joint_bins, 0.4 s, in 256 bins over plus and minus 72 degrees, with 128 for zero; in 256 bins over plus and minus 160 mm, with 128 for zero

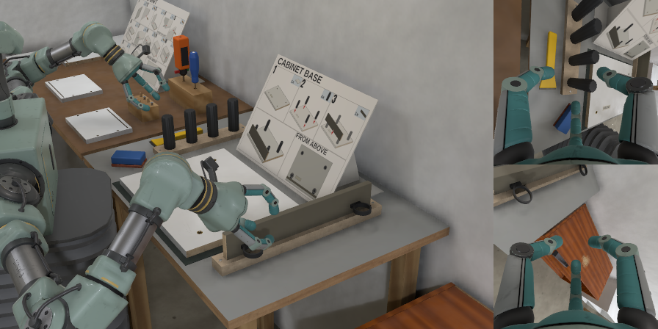R joints 62 75 -28 119 -123 92 -128, 501 -362 207, 71 28 -64, 62 -69 38, 46, tips 0 -31 147, 26 16 146, -26 15 146. L joints 111 106 -85 121 -99 84 -34, 370 465 149, 63 -30 -72, 64 -32 69, 74, tips 0 45 147, 39 -22 147, -40 -23 147. Torso joints 261. Base. Camera 286 -1339 858, 17 87 -47, 98 -20 -3

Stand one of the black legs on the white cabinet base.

128 128 128 128 128 128 128 83 128 128 128 128 128 128 128 128 128 128 128 128 128 128 128 128 134 128 128 128 128 128 128 128 128 128 128 128 128 128
